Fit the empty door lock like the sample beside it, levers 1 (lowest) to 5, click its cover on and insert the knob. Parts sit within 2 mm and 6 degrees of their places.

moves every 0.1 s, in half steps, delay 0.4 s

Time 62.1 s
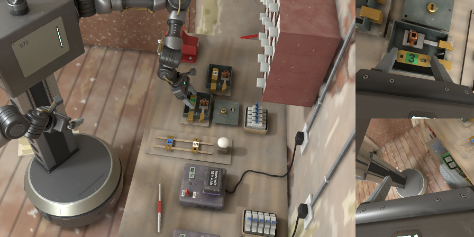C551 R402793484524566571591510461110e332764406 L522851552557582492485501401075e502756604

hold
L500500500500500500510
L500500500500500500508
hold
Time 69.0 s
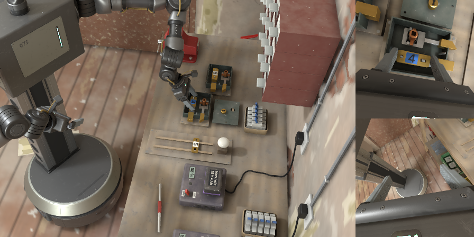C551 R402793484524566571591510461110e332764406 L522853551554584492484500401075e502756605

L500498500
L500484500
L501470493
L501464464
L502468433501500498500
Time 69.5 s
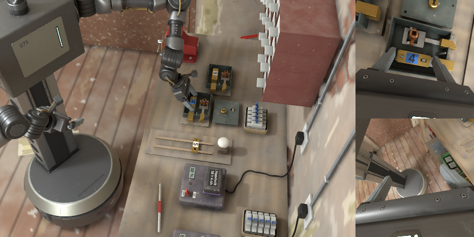C551 R402793484524566571591510461110e332764406 L522853552554584492484500401083e502756605

L502480405e506486397
L504492390501500498507e497496387
L505498386e493502389
L504500388e483508394
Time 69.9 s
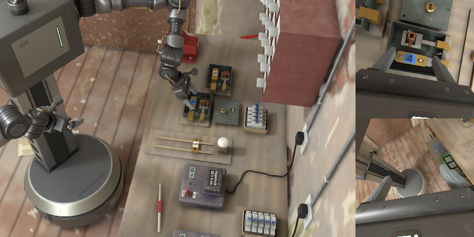C551 R402792484524566571591510461110e332764406 L522847547554584491484500401083e503752599

L503500389498500499500e479508398
L501500391e475508403
L503498389498500499500
L503498398
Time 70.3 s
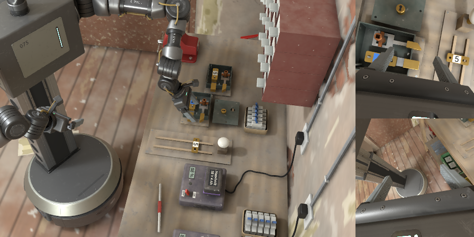C551 R402793483524566571591510461110e332764406 L523846525554583492484501401090e501752576

L503508429
L503514460
L502512486
L501504496498500499500
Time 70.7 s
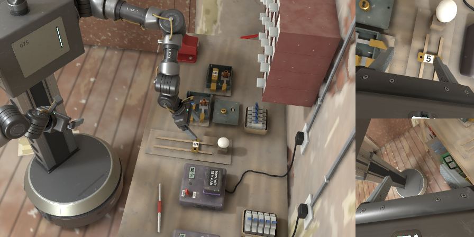C551 R402793484524566571591510461110e333764406 L523846503555583492485500401090e495754557

hold
hold
L499516502
L499534502
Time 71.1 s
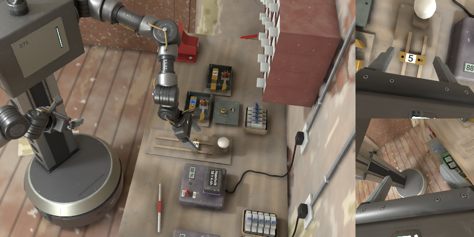C551 R402793484524566571591510461110e332764406 L524848495555583492485500401090e492757552

L500544503
L500540500
L500524500
hold
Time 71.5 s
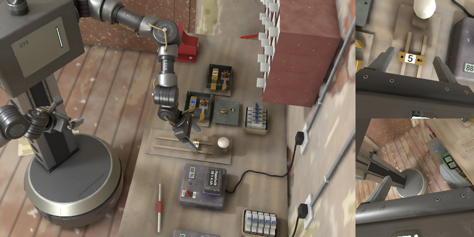C551 R402793483524566571591510461110e332764406 L524850495555583491485500401090e492759552

L500500500
L499500502500500500460
L500500500500500500460
L500500500500500500460
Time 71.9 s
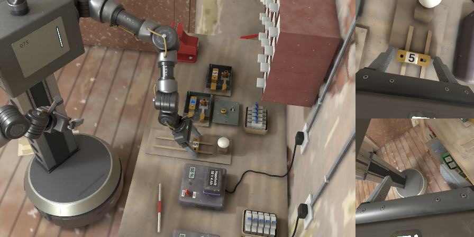C551 R402793483524566571591510461110e332764406 L524856495555583491485500401090e491763551

hold
L500498500500500500460
L500498500500500500490
L500496500500500500490
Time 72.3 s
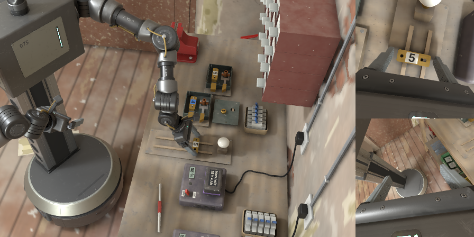C551 R402793484524566571591510461110e332764406 L524856495555583491485500401082e491763551

L499484502500500500490
L500468506
L499456528
L496452557
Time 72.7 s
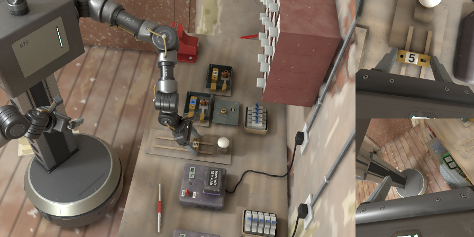C551 R402793484524566571591510461110e332764406 L524856495555583492485500401075e491763551

L497466587e534462574
L497488605
L496500615
L496500612
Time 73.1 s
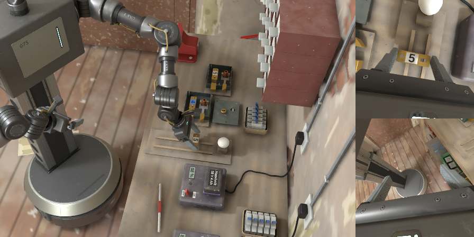C551 R402793483524566572591510461110e332764406 L523848500556583491485500401075e495757557

L495500614
L495500611
L496500610
L497500602e502492599
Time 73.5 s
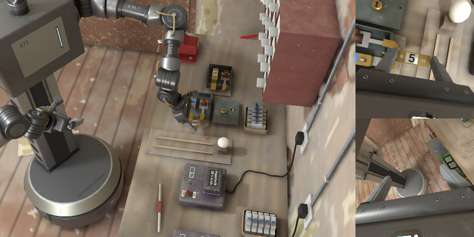C551 R402793484524566571591510461110e332764406 L523847522555583491485500401075e501753576

L496500578
L497500550
L499500523
L499500507
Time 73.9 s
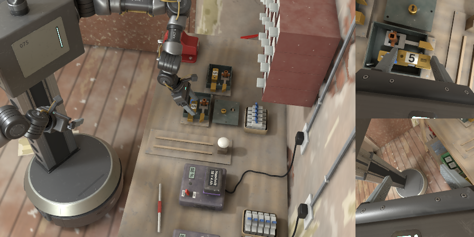C551 R402793484524566571591510461110e332764406 L522847545555583491485500401075e503752597

hold
hold
hold
L500504500
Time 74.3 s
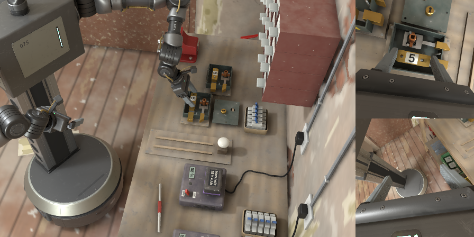C551 R402792484524566571591510461110e332764406 L522847552555583491485500401075e503752604

L500512500
L500516500
L502518501
L502518501
L500516500
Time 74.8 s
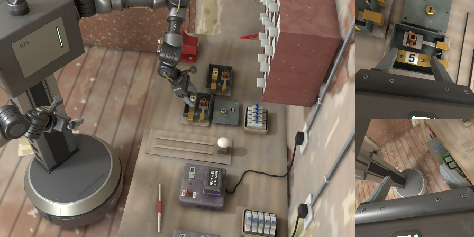C551 R402792484524566571591510461110e333764406 L522847552555583492485500401075e502753604

L498508499
hold
hold
hold
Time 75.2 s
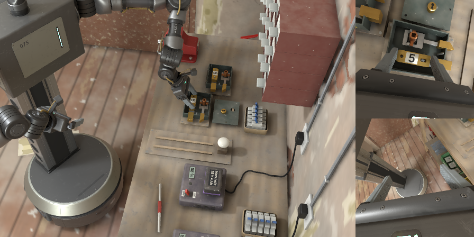C551 R402793484524566571591510461110e333764406 L522851552555583492485500401075e502755604

L500500500500500500510
L500500500500500500508
hold
hold
L500492500
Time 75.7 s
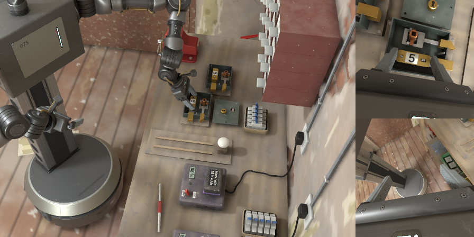C551 R402793484524566571591510461110e332764406 L522852551555583491485500401075e502755604

L502476501
L521466494500506500500
L555468481501514498500
L586482473500522500460e495484527
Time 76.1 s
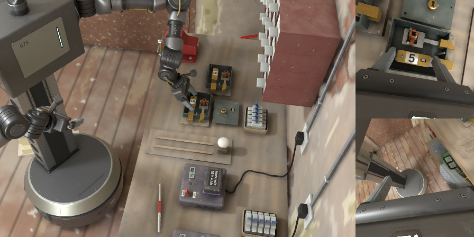C551 R402793484524566571591510461110e332764406 L522852551555583492485500401083e502755604

L604492468498528499460e497488521
L609496467498530499460e499496510
L606498465500528497470
L586502470498524499500
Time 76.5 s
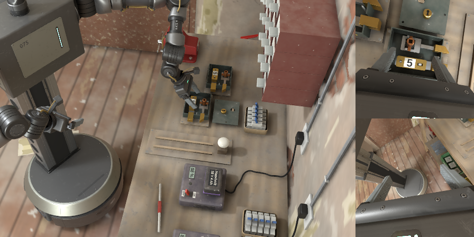C551 R402792484524566571591510461110e332764406 L529846549555583489479501402083e502751608

L557508480498516499500
L529512491498508499500
L511508496498504499500
hold
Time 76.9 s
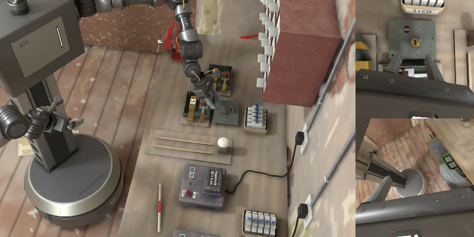C551 R402793484524566571591510461110e332764406 L550846542552582478460501408043e502752607

hold
hold
hold
hold
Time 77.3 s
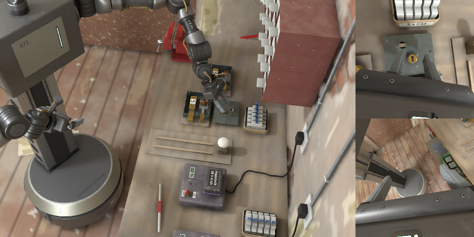C551 R402793484524566571591510461110e332764406 L556847540551582474455500411040e502753606

L500508500
L500518500
L500528500
L500532500
L499530502
